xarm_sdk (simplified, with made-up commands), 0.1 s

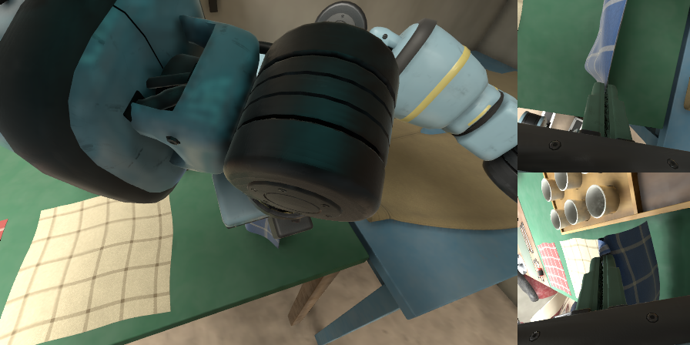R 588 2 924, 6 72 -69, 15 -69 -71, 2. L 397 -32 927, 40 4 -91, 20 -98 5, 2. Base. Head -5 49. Camera 225 -6 1192, 65 -5 -76, -8 -100 0
right.set_servo_cartesian([588.1, 1.9, 924.2, -134.1, -8.2, 3.5])
right.set_gripper_position(15)
left.set_servo_cartesian([396.8, -31.8, 927.4, 176.7, -23.7, 13.0])
left.set_gripper_position(14)
base.move(0.0, 0.0, 0.0)
head.move(-4.6, 49.3)

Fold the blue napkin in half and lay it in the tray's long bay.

right.set_servo_cartesian([588.2, 1.8, 924.2, -134.1, -8.3, 3.5])
right.set_gripper_position(23)
left.set_servo_cartesian([396.5, -31.9, 927.5, 176.7, -23.7, 13.0])
left.set_gripper_position(22)
head.move(-4.6, 49.2)
